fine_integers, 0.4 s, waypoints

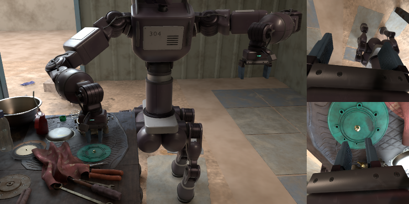R 708 -305 807, -1 0 -100, 0 -100 0, 30. L 553 337 986, 0 0 -100, 0 -100 0, 94. Camera 1677 -164 1341, -92 7 -38, 8 100 0
70836,-30495,80654,31392,35,-165,2978,55313,33678,98558,31414,5,-3,9400

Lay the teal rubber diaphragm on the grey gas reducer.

72487,-30857,78710,31394,26,-159,2978,55313,33664,98564,31414,1,-1,9400
